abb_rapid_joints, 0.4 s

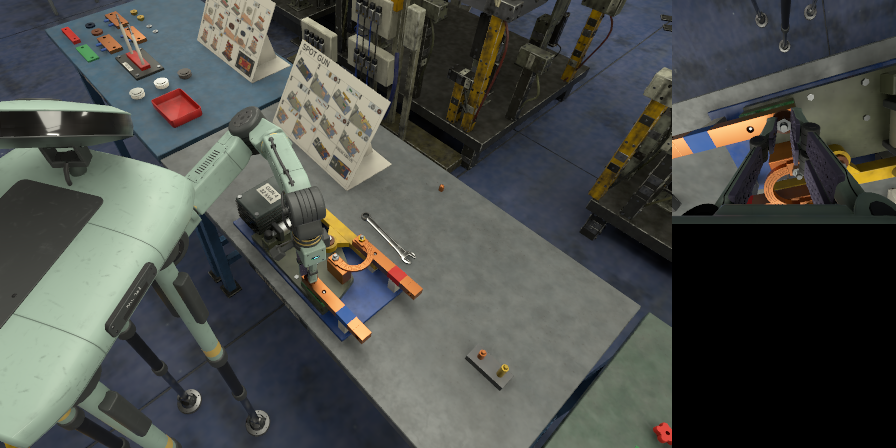R joints 16 104 68 123 -115 -100 -95, 285 -359 106, 0 0 -100, 76 65 0, 16. Torso joints 614. Base. Camera -237 -572 1005, 60 17 -79, 28 -96 0
MoveAbsJ [15.7,104.3,67.8,123.0,-114.5,-100.0,-94.5], vmax, fine, tool0;
g_MoveTo 16.3;
Set_torso [614.2];
Set_base [0.0,0.0,0.0];

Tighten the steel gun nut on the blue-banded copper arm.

MoveAbsJ [15.7,103.8,67.5,123.0,-114.3,-100.5,-44.3], vmax, fine, tool0;
g_MoveTo 7.4;
Set_base [-0.1,-0.1,0.0];
